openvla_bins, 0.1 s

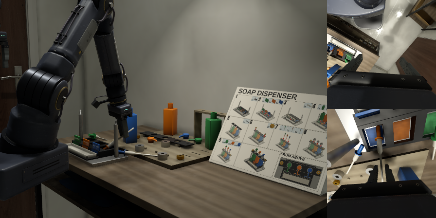R -153 96 1477, 15 95 26, -54 -14 83, 20. L -642 -168 1436, -1 99 16, -93 -6 37, 110. Base. Camera 1192, 0 -99 -16

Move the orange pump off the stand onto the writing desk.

128 128 128 128 128 128 0 128 128 128 128 128 128 255 128 128 128
